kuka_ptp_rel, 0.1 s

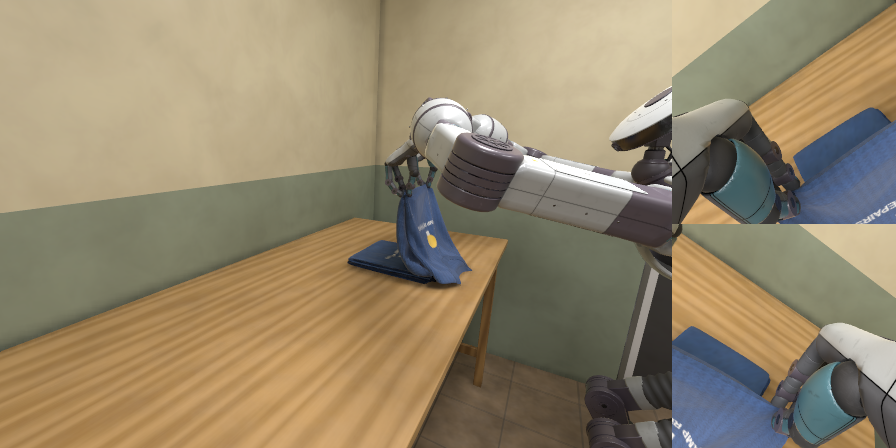R joints 135 40 -73 100 76 -95 55, 784 -114 296, -12 0 -99, 99 4 -12, 0, tips 21 48 153, 30 66 155, 6 63 153. L joints 141 39 -82 100 78 -91 61, 784 97 292, -11 1 -99, -99 -1 11, 0, tips 22 -38 154, 31 -58 153, 5 -59 154. Torso joints 285. Base. Camera 349 1118 454, 55 -80 -24, -82 -57 0

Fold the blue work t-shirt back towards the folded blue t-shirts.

L: PTP_REL {A1 -0.03, A2 0.02, A3 0.07, A4 -0.10, A5 0.14, A6 0.02, A7 -0.10}
L: GRIP(0.1)
